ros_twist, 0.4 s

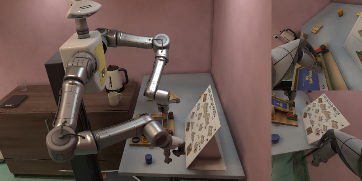R 465 -442 151, 0 0 -100, 74 67 0, 17, tips 16 27 122, 17 75 123, 7 47 80, -11 43 71. L 460 12 78, 0 0 -100, 4 -100 0, 8, tips 17 -34 121, 18 -69 123, 7 -47 75, -11 -45 66. Base. Camera 399 -1259 922, -7 89 -45, 99 3 -11

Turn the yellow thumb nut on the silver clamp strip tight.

right_twist: {linear: {x: 0.001, y: 0.000, z: -0.001}, angular: {x: 0.00, y: 0.00, z: 0.00}}
right_gripper: {position: 0.017}
right_thumb: {thumb_x: 0.000, thumb_y: 0.000, thumb_z: 0.000}
right_index: {index_x: 0.000, index_y: 0.000, index_z: 0.000}
right_middle: {middle_x: 0.000, middle_y: 0.000, middle_z: 0.000}
right_ring: {ring_x: 0.000, ring_y: 0.000, ring_z: 0.000}
left_twist: {linear: {x: 0.001, y: 0.000, z: 0.012}, angular: {x: -0.01, y: -0.02, z: 1.42}}
left_gripper: {position: 0.009}
left_thumb: {thumb_x: 0.000, thumb_y: 0.012, thumb_z: 0.001}
left_index: {index_x: -0.001, index_y: -0.011, index_z: 0.003}
left_middle: {middle_x: 0.000, middle_y: 0.000, middle_z: 0.000}
left_ring: {ring_x: 0.000, ring_y: 0.000, ring_z: 0.000}
cmd_vel: {linear: {x: 0.000, y: 0.000}, angular: {z: 0.000}}
